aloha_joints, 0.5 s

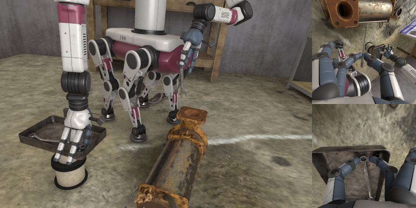R joints 54 55 74 52 -37 -4 17, 281 -552 218, 0 0 -100, 48 -88 0, 22, tips 0 -21 145, 23 102 129, 0 19 146, -23 100 131. L joints 70 16 85 111 25 63 26, 365 -126 475, 2 -49 -87, 31 -83 47, 0, tips 0 6 143, 23 -78 145, 0 -10 146, -23 -77 145. Torso joints 10. Camera 851 -818 660, -61 68 -41, 72 69 7
[1.218, 0.276, 1.489, 1.939, 0.444, 1.102, 0.453, 0.00, 0.000, 0.006, 0.143, 0.023, -0.078, 0.145, 0.000, -0.010, 0.146, -0.023, -0.077, 0.145, 0.938, 0.952, 1.299, 0.912, -0.637, -0.078, 0.296, 0.18, 0.000, -0.021, 0.145, 0.023, 0.102, 0.129, 0.000, 0.019, 0.146, -0.023, 0.100, 0.131, 0.010]

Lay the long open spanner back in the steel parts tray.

[1.218, 0.276, 1.489, 1.940, 0.443, 1.103, 0.453, 0.00, 0.000, -0.020, 0.126, 0.023, -0.079, 0.145, 0.000, 0.034, 0.111, -0.023, -0.078, 0.145, 1.215, 1.077, 0.927, 1.205, -0.584, 0.064, 0.375, 0.18, 0.000, -0.021, 0.145, 0.023, 0.102, 0.130, 0.000, 0.020, 0.146, -0.023, 0.103, 0.129, 0.010]
